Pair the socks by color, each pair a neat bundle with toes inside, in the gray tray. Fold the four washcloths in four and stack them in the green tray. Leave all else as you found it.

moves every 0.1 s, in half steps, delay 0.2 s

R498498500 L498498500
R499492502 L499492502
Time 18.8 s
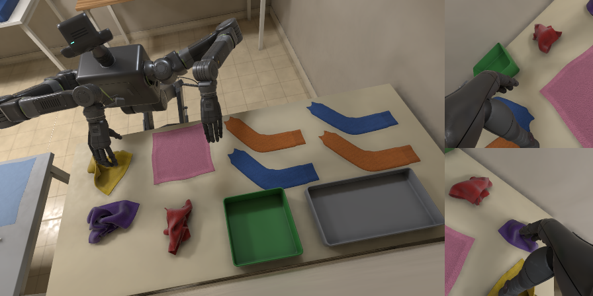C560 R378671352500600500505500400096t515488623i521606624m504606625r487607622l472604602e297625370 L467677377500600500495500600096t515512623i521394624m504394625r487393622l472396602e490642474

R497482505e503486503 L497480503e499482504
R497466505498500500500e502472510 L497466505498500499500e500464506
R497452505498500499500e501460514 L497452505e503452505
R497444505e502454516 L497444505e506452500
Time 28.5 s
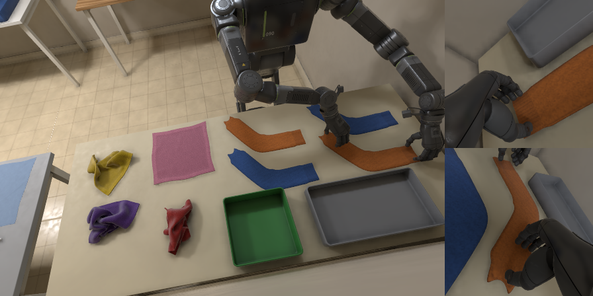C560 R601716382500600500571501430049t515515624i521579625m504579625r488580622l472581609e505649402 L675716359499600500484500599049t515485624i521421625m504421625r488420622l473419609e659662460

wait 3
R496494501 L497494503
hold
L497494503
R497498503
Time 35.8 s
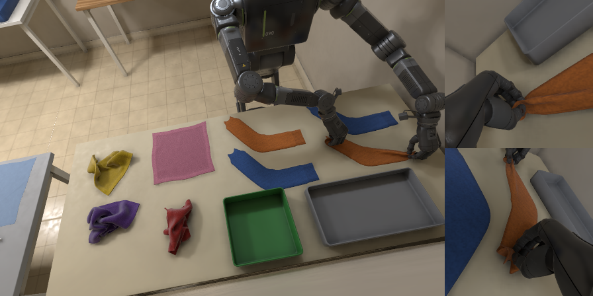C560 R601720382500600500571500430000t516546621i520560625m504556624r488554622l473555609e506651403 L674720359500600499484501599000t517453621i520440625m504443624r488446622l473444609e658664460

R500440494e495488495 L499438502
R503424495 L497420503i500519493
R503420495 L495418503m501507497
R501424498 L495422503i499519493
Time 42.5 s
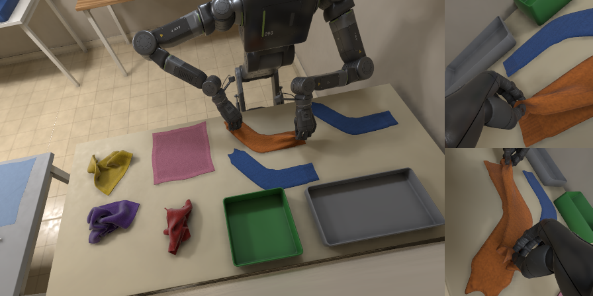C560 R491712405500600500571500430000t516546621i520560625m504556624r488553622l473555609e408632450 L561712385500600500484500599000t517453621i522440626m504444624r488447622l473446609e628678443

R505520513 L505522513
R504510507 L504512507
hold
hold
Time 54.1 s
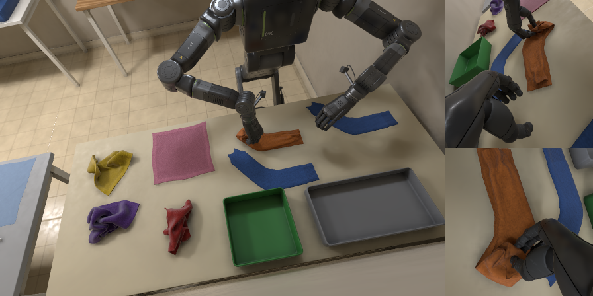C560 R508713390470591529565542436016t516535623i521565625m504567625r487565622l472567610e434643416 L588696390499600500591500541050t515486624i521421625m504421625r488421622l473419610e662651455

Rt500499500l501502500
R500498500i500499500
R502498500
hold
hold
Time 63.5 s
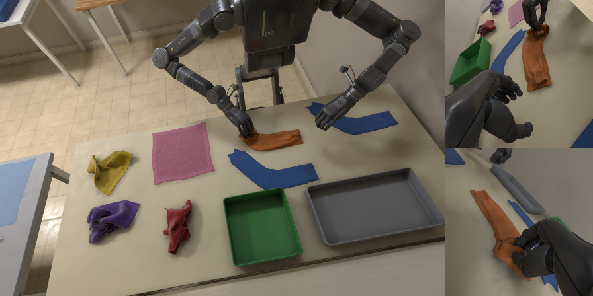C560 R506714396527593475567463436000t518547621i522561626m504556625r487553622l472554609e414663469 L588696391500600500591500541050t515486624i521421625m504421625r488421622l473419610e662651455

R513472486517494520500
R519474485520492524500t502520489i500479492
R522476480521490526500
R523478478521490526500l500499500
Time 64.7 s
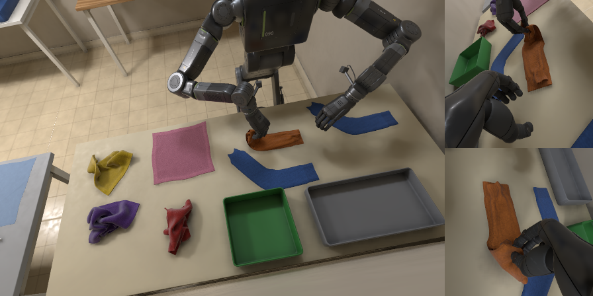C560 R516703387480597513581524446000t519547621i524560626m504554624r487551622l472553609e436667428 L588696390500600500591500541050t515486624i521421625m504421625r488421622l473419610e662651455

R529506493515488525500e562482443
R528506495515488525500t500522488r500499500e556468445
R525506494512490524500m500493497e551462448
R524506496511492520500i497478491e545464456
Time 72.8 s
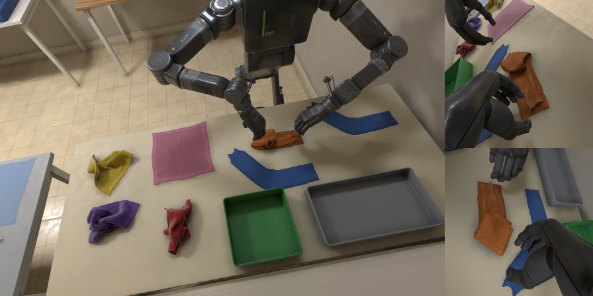C560 R508691382481598510583521449041t515519624i521575625m504575625r487575622l472578609e426635422 L568705391500600500598500520039t515480625i521426625m504426625r488425622l473423609e650659444

R488494501499500496500e489442507 L498504500
R484496502497500497500e490434509 L496506501500502500500
R487496505497500497500e497426503 L496506501
R489496507499500496500e510412500 L494506501
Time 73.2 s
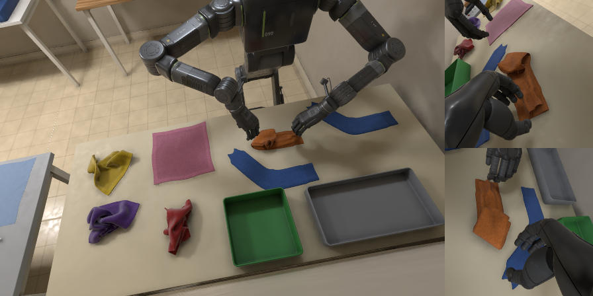C560 R503691382485599509584517448041t515519624i521575625m504575625r487575622l472578609e421626425 L566707391501600500598500519040t515480625i521426625m504426625r488425622l473423609e648660443

R482496502499502496500e516396500 L495506503
R474494502497504497500e524392504 L494512501
R478494501e518424506 L492516500
R489498505498502500500 L490518502500502500500
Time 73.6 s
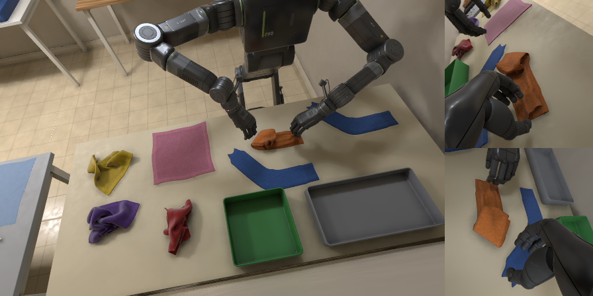C560 R500690382488599507584514448041t515519624i521575625m504575625r487575622l472578609e422609426 L565709391501600500598499518040t515480625i521426625m504426625r488425622l473423609e647661443

R497500503 L492510502
hold
hold
R502498501
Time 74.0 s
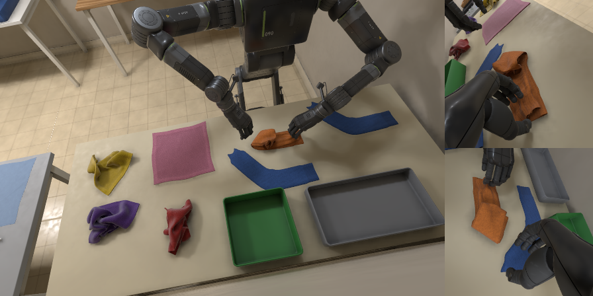C560 R497690382489599506583512446041t515519624i521575625m504575625r487575622l472578609e424599427 L563712391501600500598499518040t515480625i521426625m504426625r488425622l473423609e646662442

hold
hold
hold
L502496501
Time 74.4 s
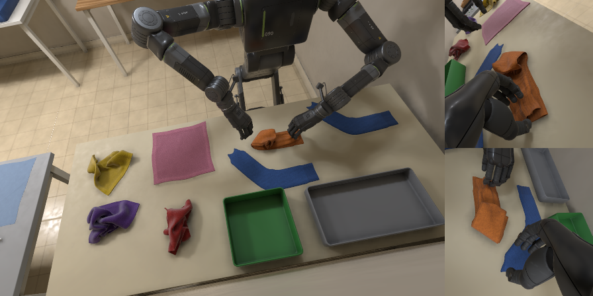C560 R497690382489599506583512446041t515519624i521575625m504575625r487575622l472578609e424599426 L563712390501600500598499518040t515480625i521426625m504426625r488425622l473423609e645663442

R502496501
hold
L502498501
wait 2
L500500502
L500504502
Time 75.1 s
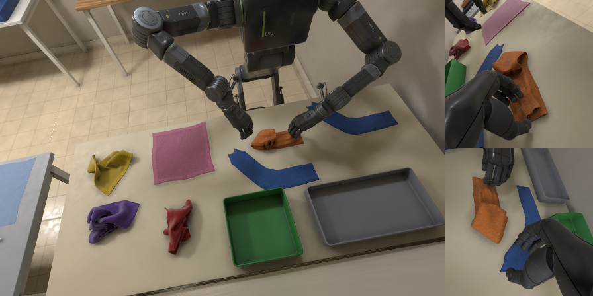C560 R498690382489599506583512446041t515519624i521575625m504575625r487575622l472578609e425599426 L563712390501600500598499518040t515480625i521426625m504426625r488425622l473423609e646662442

L500506502
L500506502
L500506502
L500506502
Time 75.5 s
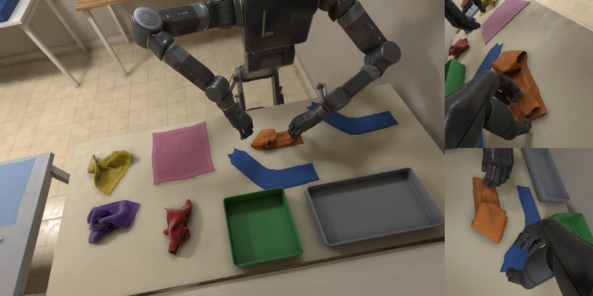C560 R497690382489599506583512446041t515519624i521575625m504575625r487575622l472578609e425599426 L563713390501600500598499518040t515480625i521426625m504426625r488425622l473423609e646663442

L502506501
L502506501
L500506502
L500506502
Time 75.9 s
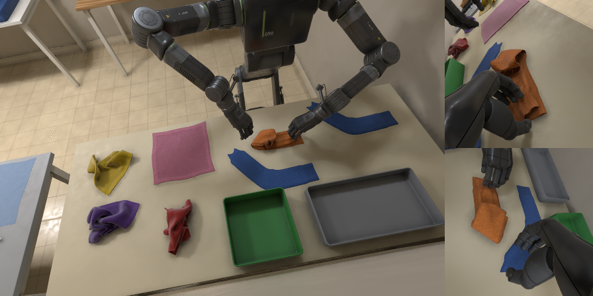C560 R497690382489599506583512446041t515519624i521575625m504575625r487575622l472578609e425599426 L563714390501600500598499517040t515480625i521426625m504426625r488425622l473423609e645663443

L500506502
L501506504
L501504504
L500504502t500498500m500502500r500501500
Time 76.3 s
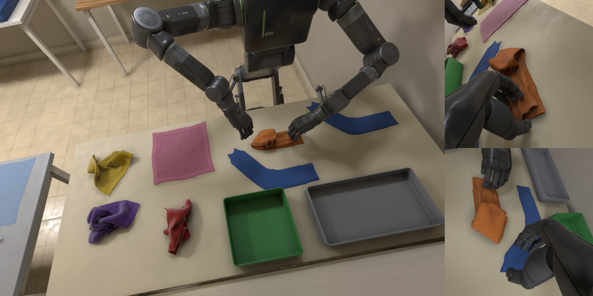C560 R497690382489599506583512446041t515519624i521575625m504575625r487575622l472578609e425599426 L563716390501600500598499518040t515480625i521426625m504426625r488425622l473423609e645664443

L500506500t500497499m500501499r500505500l500505500
L498506500t501491499i500503500m500502500r500506500l500506500
L496504501t500497500i500502500m500503500r500502500l500502500
L496500501t500497500i500504500m500504500r500502500l500503500
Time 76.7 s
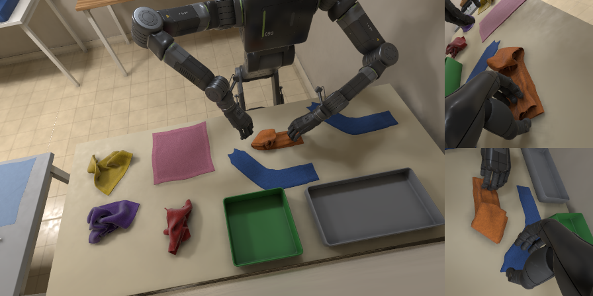C560 R497690382489599506583512446041t515519624i521575625m504575625r487575622l472578609e425599426 L563717390501600500598499518036t515478624i521426625m504427625r488429622l473426609e645665443

L496498501t500498500i500504500m500505500r500503500l500504500
L496498501t500497500i500504500m500505500r500505500l500505500
L496498501t500497500i500504500m500505500r500505500l500505500
L496498501t500497500i500504500m500505500r500504500l500504500
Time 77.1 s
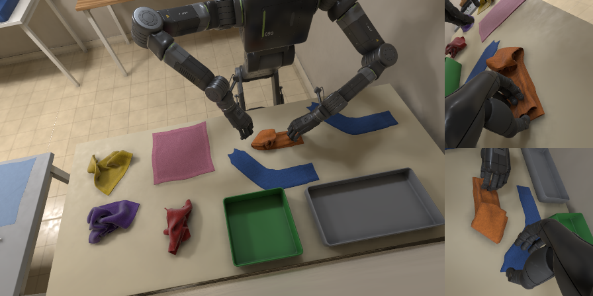C560 R497690382489599506583512446041t515519624i521575625m504575625r487575622l472578609e425599426 L562718390501600500598499518027t515473624i521431625m504432625r488432622l472431609e644665443

L496500499t500497500i500504500m500505500r500505500l500504500
L496504499t499497500i500504500m500505500r500504500l500504500
L496506501t499497500i500504500m500505500r500505500l500504500
L497506503t500497500i500504500m500504500r500504500l500504500
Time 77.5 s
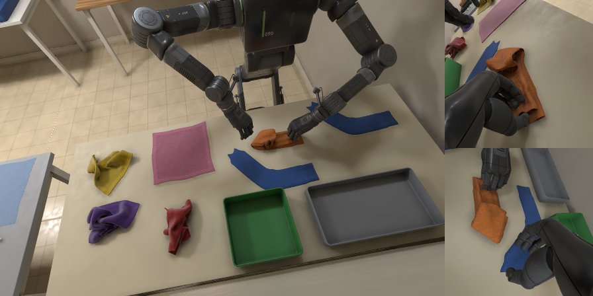C560 R497690382489599506583512446041t515519624i521575625m504575625r487575622l472578609e425599426 L561718390501600500598499518018t516470624i521436625m504439625r488439622l472436609e643665442

L496506501t500496500i500504500m500505500r500505500l500506500
L496506501t500496500i500504500m500505500r500505500l500506500
L498506500t500496500i500504500m500505500r500505500l500506500
L500506502t500496500i500504500m500504500r500505500l500506500
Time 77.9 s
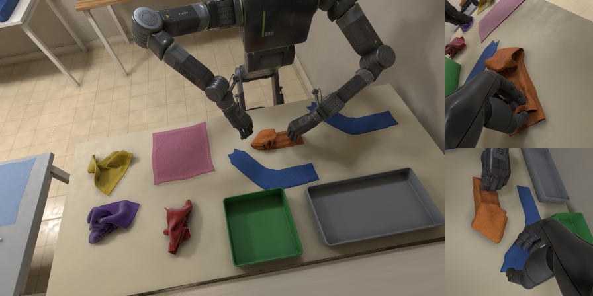C560 R497689382489599506583512446041t515519624i521575625m504575625r487575622l472578609e425599426 L560719390500600500598500518008t515466624i521441625m504445625r488444622l472443609e642666442

Lt500495500i500504500m500504500r500505500l501506500
Lt500494500i500504500m500504500r500505500
Lt500493499i500505500m500502500
Lt500497499i500505499m500499500
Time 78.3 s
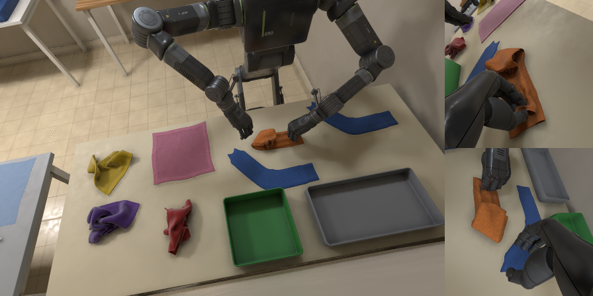C560 R497689382489599506583512446041t515519624i521575625m504575625r487575622l472578609e425599426 L559719390500600499598500518001t515464625i521446625m504449625r487451622l472450610e642666442

Li500506499
R502498501 Lt501485496i499506498m500503499
Lt502473490i499512495m500507498
Lt504463482i498517491m501510495
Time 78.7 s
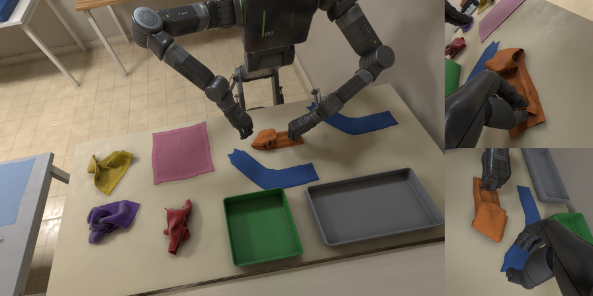C560 R497690382489599506583512446041t515519624i521575625m504575625r487575622l472578609e425599426 L559719390500600499598500518000t515464625i521449626m504449625r488453622l473452609e642666442

Lt504463482i498518491m501510495
hold
Lt504466483i497518492m501509495r500499500l499499500
L503504503t502478490i499509495m501502497r499494500l498493501
L505502503t501498497i499493500m500492499r499484502l499487500
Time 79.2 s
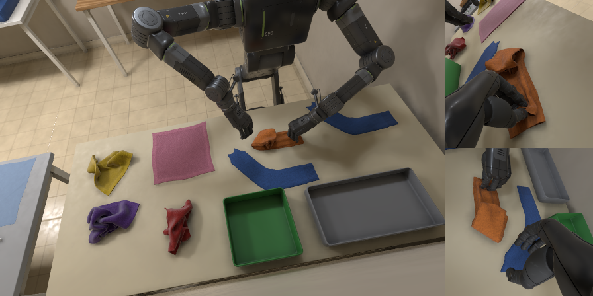C560 R498690382489599506583512446041t515519624i521575625m504575625r487575622l472578609e425599426 L559719390500600499598500518000t515461625i522448626m503450625r488453622l473452609e642666442

L503498503t500509500i499489500m499489500r500484500l500487500
L503496503t499512500i499488500m500488501r501489500
R500498502 L503494503t499511501i500490500m500489501r501495499l501493499
L503494503t500503500i500495500m500494501r500500499l501497499
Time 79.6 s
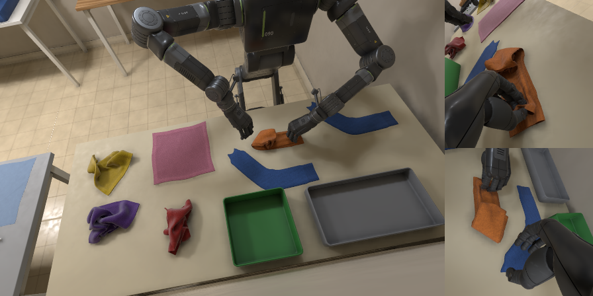C560 R498690382489599506583512446041t515519624i521575625m504575625r487575622l472578609e425599426 L560719390501600500598499518004t516462623i521443625m504443624r487440623l472440610e642666442

Lt500505500i500493499m500491500r500495499l500493500
L502496501t500509500i500491500m500486500r500490500l500489500
Lt500511500i500491500m500490500r500489500l500488500
Lm500496500r500492500
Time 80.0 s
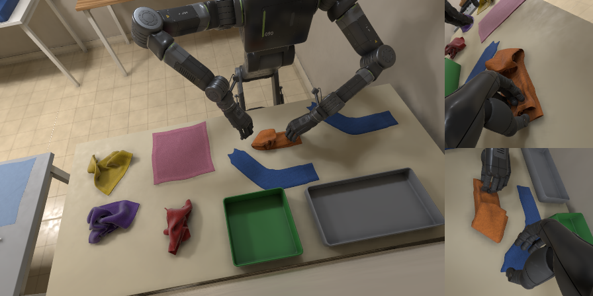C560 R497690382489599506583512446041t515519624i521575625m504575625r487575622l472578609e425599426 L560718390501600500598499518025t515472624i521432625m504432625r487435621l473433609e642666442

L500498502
Lm500501500
hold
hold
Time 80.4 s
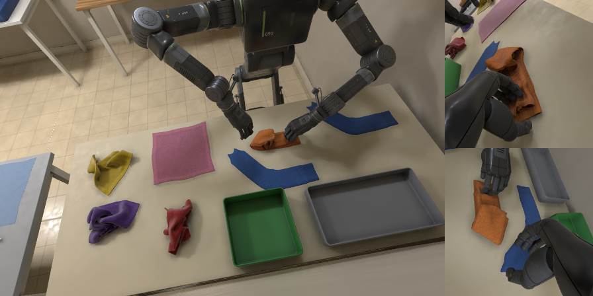C560 R497690382489599506583512446041t515519624i521575625m504575625r487575622l472578609e425599426 L560718390501600500598499518045t515482624i521423625m504423625r487423621l473421609e642666442

hold
L503498503
hold
L505498503
L505498503
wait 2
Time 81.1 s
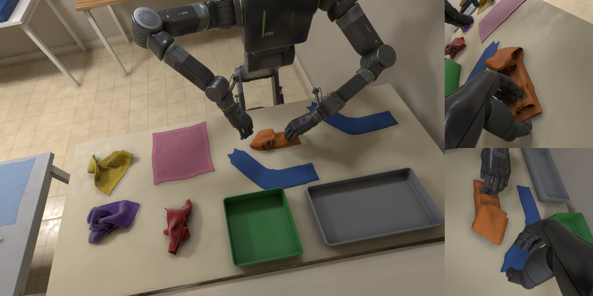C560 R497690382489599506583512446041t515519624i521575625m504575625r487575622l472578609e425599426 L560718390501600500598499518045t515483624i521423625m504423625r487423621l473421609e643666442

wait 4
L502500501
L502502501
L502506501
L500508502
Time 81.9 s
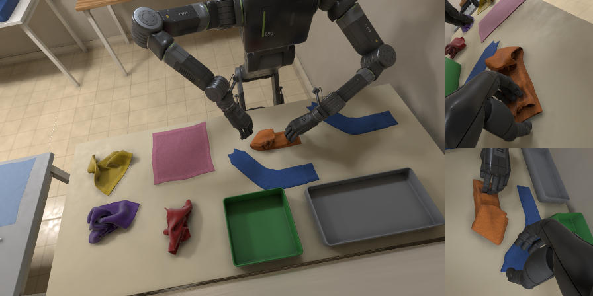C560 R497690382489599506583512446041t515519624i521575625m504575625r487575622l472578609e425599426 L561718390501600500598499518045t515483624i521423625m504423625r487423621l473421609e643666442

L501508504
L501508504
L503508503
Li500499501m500499501
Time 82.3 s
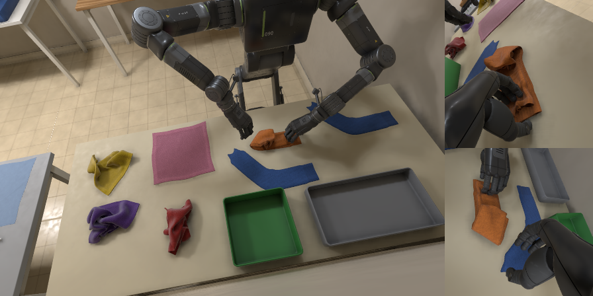C560 R497690382489599506583512446041t515519624i521575625m504575625r487575622l472578609e425599426 L561719390500600500598500518044t515483624i521424625m504424624r487423621l473421609e643666443

hold
Lm500499502
hold
Li500498500m500498501
Lm500498501
hold
Li500498500m500498501
Lm500497501
L503508503501500504500i500498500
L505508503499500511500m500497502
L505506503499500511500i500498501
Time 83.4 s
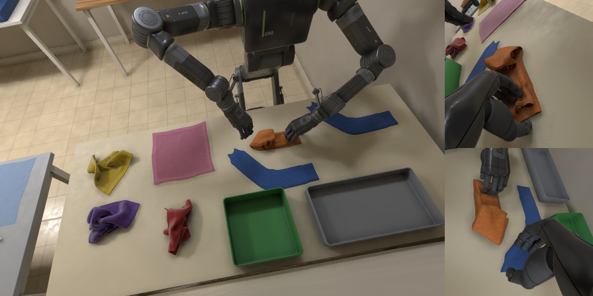C560 R497690382489599506583512446041t515519624i521575625m504575625r487575622l472578609e425599426 L561719390500600499598501518044t515483624i521424625m504424625r487423621l473421609e643666443

hold
hold
L500508502t500499500i500502499m499500500r500501500l500502500
Lt500497500i500504499m500502499r500506500l500506500
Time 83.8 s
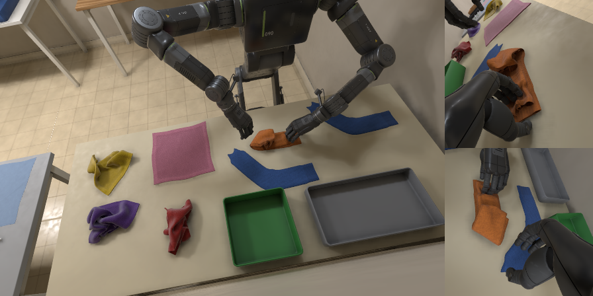C560 R498690382489599506583512446041t515519624i521575625m504575625r487575622l472578609e425599426 L561719390493600498598507518045t515483624i521422626m504423626r487423621l473421609e644668445

L499506502500500500500t501489499i500507499m500504499r500507500l500506500
L496506501500500502500t501480497i500510499m500506499l500504500
L494506501t502473493i500514497m500508498r500503500l500503500
L496504501t502479493i500513497m500508498r500504500l500504500
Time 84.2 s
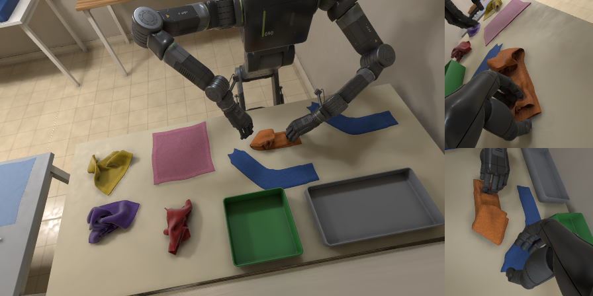C560 R497690382489599506583512446041t515519624i521575625m504575625r487575622l472578609e425599426 L561720390493600498598507518036t515477624i521428625m504426625r487429621l472427609e644668445

L497504503t502482493i500513497m500509499r500506500l500506500
L497504503t501488495i499511497m500507499r500506500l500506500
L497504503500500502500t501489496i499511497m500506500r500505500l500505500
L496506501t501488495i499512497m500506500r500504500l500504500
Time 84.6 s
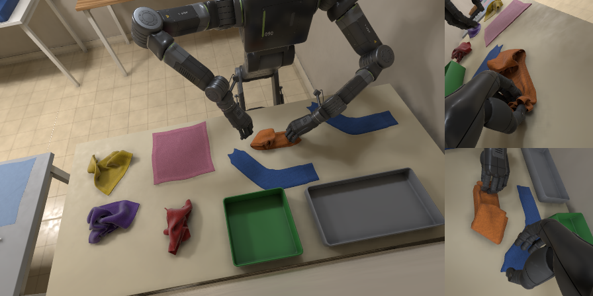C560 R497690382489599506583512446041t515519624i521575625m504575625r487575622l472578609e425599426 L559720390492600498598508518003t517455618i521439623m504436623r488434621l472432609e643668445

L496506501t501487494r500503500l500503500
L496506501500500500500t502485494i500513496m501506499r500504500l500504500
L496508501t502484493i500514496m501506499
L496506501i500514495r500503500l500503500
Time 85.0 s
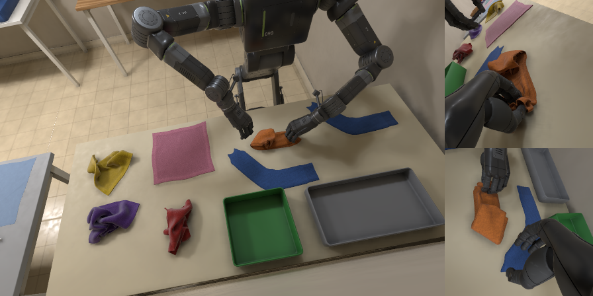C560 R497689382489599506583512446041t515519624i521575625m504575625r487575622l472578609e425599426 L558720390491600498598509518000t517456619i520440624m504440623r488440621l472438609e643669445

L497506503500500500500t501482492i499515495m500507498r500503500l500503500
L497508503i499515494
L495506503r500502500
Lt502481491i500517494m500507498r500502500l500501500
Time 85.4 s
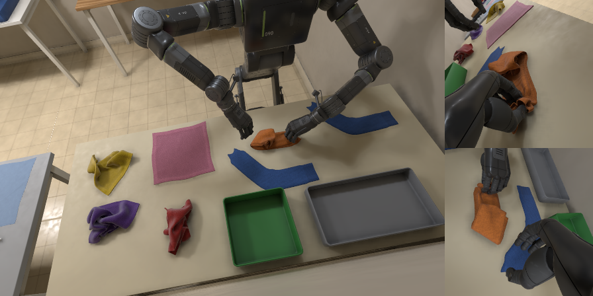C560 R498690382489599506583512446041t515519624i521575625m504575625r487575622l472578609e425599426 L557720390490599497598510518000t517456620i520441625m504442624r487443622l472442609e642669445

hold
Lt502480491l500501500
L500508502t502479490i499518493m501508497r500501500l500502500
hold
Lr500502500
L502508501502500500500
